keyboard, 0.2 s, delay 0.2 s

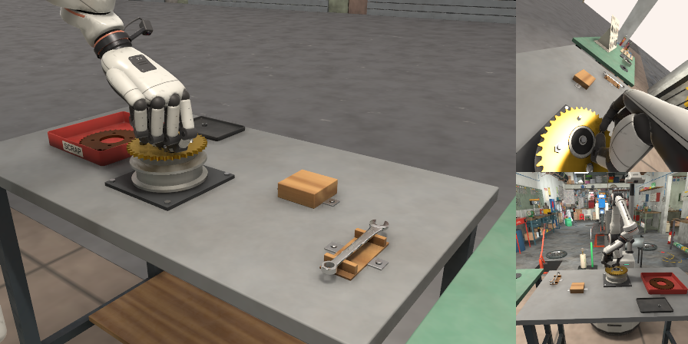R -174 329 871, 1 100 2, 81 0 -59, 0, tips 26 51 154, 26 80 157, 9 64 89, -14 60 79, -31 59 72. Base. Camera 409, -1 39 92, 100 1 0

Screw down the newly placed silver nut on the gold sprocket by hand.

> a2 w1 e24
